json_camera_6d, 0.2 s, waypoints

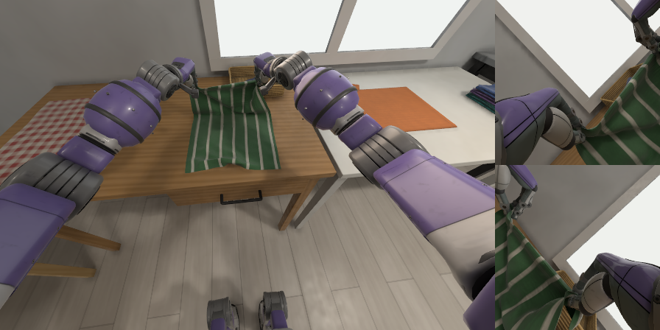R 46 -316 616, -6 5 100, -46 -89 2, 0, tips 18 38 124, 21 50 125, 7 48 124, -13 47 121. L -197 -294 600, -6 5 100, -16 99 -6, 0, tips 15 -39 124, 22 -51 126, 4 -49 125, -13 -47 121. Base. Head -6 54. Camera 1260, 0 -59 -81
{"right": {"position": [0.046, -0.316, 0.616], "rotation": [-0.887, 0.455, -0.079, -0.458, -0.889, 0.015], "gripper": 0.000, "thumb": [0.018, 0.038, 0.124], "index": [0.021, 0.050, 0.125], "middle": [0.007, 0.048, 0.124], "ring": [-0.013, 0.047, 0.121]}, "left": {"position": [-0.197, -0.294, 0.600], "rotation": [0.986, 0.162, 0.050, -0.159, 0.986, -0.057], "gripper": 0.000, "thumb": [0.015, -0.039, 0.124], "index": [0.022, -0.051, 0.126], "middle": [0.004, -0.049, 0.125], "ring": [-0.013, -0.047, 0.121]}, "base": [0.000, 0.000, 0.000], "head": [-0.105, 0.942]}

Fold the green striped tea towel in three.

{"right": {"position": [0.045, -0.300, 0.654], "rotation": [-0.896, 0.438, -0.077, -0.440, -0.898, 0.017], "gripper": 0.000, "thumb": [0.020, 0.073, 0.106], "index": [0.019, 0.028, 0.114], "middle": [0.005, 0.039, 0.119], "ring": [-0.013, 0.047, 0.121]}, "left": {"position": [-0.198, -0.278, 0.637], "rotation": [0.986, 0.161, 0.050, -0.158, 0.986, -0.057], "gripper": 0.000, "thumb": [0.020, -0.075, 0.105], "index": [0.019, -0.027, 0.113], "middle": [0.005, -0.038, 0.119], "ring": [-0.013, -0.048, 0.121]}, "base": [0.000, 0.000, 0.000], "head": [-0.106, 0.942]}
